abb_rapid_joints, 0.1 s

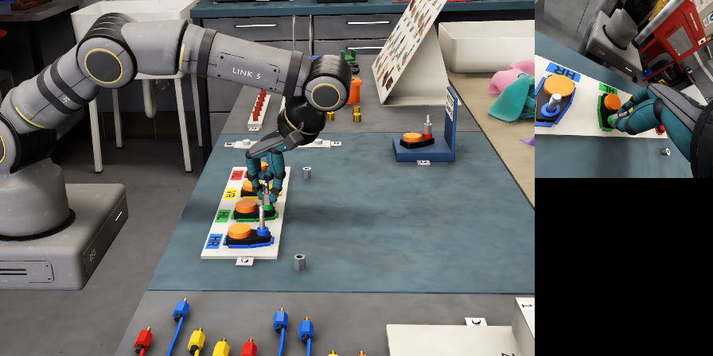R joints 23 49 25 60 0 107 -149, 476 -44 44, 0 0 -100, -85 52 0, 2, tips 13 29 105, 14 50 105, 6 37 60. Torso joints 470. Base. Camera 574 -1055 469, -9 93 -37, 100 8 -4
MoveAbsJ [23.1,48.7,24.6,59.9,-0.4,107.1,-149.4], vmax, fine, tool0;
g_MoveTo 2.1;
Set_thumb [12.8,28.9,104.5];
Set_index [13.6,50.1,105.1];
Set_middle [5.5,37.0,60.1];
Set_torso [470.3];
Set_base [0.0,0.0,0.0];

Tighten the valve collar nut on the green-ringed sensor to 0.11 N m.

MoveAbsJ [25.8,46.7,23.8,63.5,5.2,102.2,-141.3], vmax, fine, tool0;
g_MoveTo 0.0;
Set_thumb [14.7,46.1,98.2];
Set_index [15.4,35.9,99.4];
Set_middle [5.5,37.0,57.2];
Set_base [-0.2,-0.2,0.0];
